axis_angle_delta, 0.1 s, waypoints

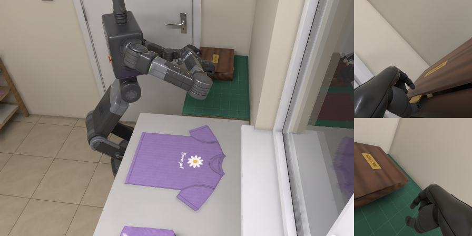R 442 -81 115, 14 14 -98, 99 -1 14, 9, tips 15 30 125, 15 64 125, 6 44 74, -10 41 65, -22 39 59. L 486 206 77, 68 17 -71, -72 -4 -70, 18, tips 15 -24 124, 15 -69 126, 6 -44 74, -10 -40 66, -21 -39 59. Base. Camera -132 -1427 1102, 19 71 -67, 95 -30 -5

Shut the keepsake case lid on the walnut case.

right position: 0.0 0.0 0.0; rotation: -0.02 0.26 -0.97 0.7; gripper: 0.9; thumb: 0.0 0.0 0.0; index: 0.0 0.0 0.0; middle: 0.1 0.0 -0.1; ring: 0.0 0.0 -0.1; little: 0.0 0.0 0.0
left position: 0.0 0.0 -0.7; rotation: -0.23 -0.50 0.84 0.5; gripper: 1.6; thumb: 0.0 -0.2 -0.1; index: 0.0 -0.1 0.0; middle: 0.0 0.0 0.0; ring: 0.0 0.0 0.0; little: 0.0 0.0 0.0
base: 0.0 0.1 0.0
